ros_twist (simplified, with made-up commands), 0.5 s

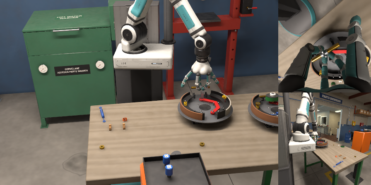R 271 371 110, 1 -1 -100, 98 20 0, 18, tips 0 -16 146, 98 -32 141, 10 14 146, -10 15 145, -90 -29 145. Base. Camera 1966 267 1006, -87 -11 -48, -11 99 -4

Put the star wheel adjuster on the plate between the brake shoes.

twist: {linear: {x: 0.000, y: 0.003, z: -0.021}, angular: {x: 0.00, y: 0.00, z: 0.00}}
gripper: {position: 0.003}
thumb: {thumb_x: 0.000, thumb_y: 0.000, thumb_z: 0.000}
index: {index_x: 0.000, index_y: 0.000, index_z: 0.000}
middle: {middle_x: 0.000, middle_y: 0.000, middle_z: 0.000}
ring: {ring_x: 0.000, ring_y: 0.000, ring_z: 0.000}
little: {little_x: 0.000, little_y: 0.000, little_z: 0.000}
cmd_vel: {linear: {x: 0.000, y: 0.000}, angular: {z: 0.000}}
